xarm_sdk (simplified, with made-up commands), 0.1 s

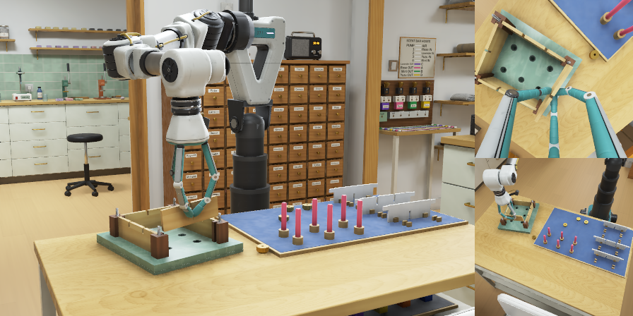R 545 -576 863, -3 6 -100, 100 5 -3, 3, tips 0 -11 199, 4 4 199, -5 4 199. Base. Camera 1464 -1134 1145, -80 58 -16, 59 81 0
arm.set_servo_cartesian([544.7, -575.8, 863.0, -178.3, -3.4, 93.0])
arm.set_gripper_position(14)
arm.move_thumb(0.0, -11.3, 199.1)
arm.move_index(4.2, 3.6, 198.7)
arm.move_middle(-5.5, 3.7, 198.6)
base.move(0.0, 0.0, 0.0)

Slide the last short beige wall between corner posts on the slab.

arm.set_servo_cartesian([545.7, -575.8, 857.2, -178.3, -3.0, 92.6])
arm.set_gripper_position(0)
arm.move_thumb(1.0, 0.9, 194.5)
arm.move_index(-2.8, -6.3, 194.6)
arm.move_middle(0.7, -4.2, 195.4)
base.move(0.0, 0.1, 0.0)
